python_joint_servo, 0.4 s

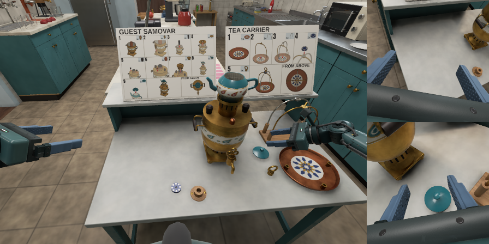R joints 49 55 -59 55 -49 55 -86, 584 -376 857, 48 66 -59, 81 -58 1, 64. L joints -2 45 23 136 -113 78 -2, 422 294 1048, 72 -38 -58, -47 -88 0, 102. Torso joints 411. Base. Camera 114 -3 1348, 76 -2 -64, -3 -100 0
right.servo_j([0.850, 0.965, -1.032, 0.968, -0.851, 0.955, -1.493])
right.gripper.move(0.064)
left.servo_j([-0.039, 0.783, 0.407, 2.376, -1.979, 1.362, -0.033])
left.gripper.move(0.102)
torso.move(0.411)
base.move(0.000, 0.000, 0.000)

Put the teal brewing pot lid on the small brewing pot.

right.servo_j([0.790, 0.870, -0.984, 0.749, -0.795, 1.006, -1.667])
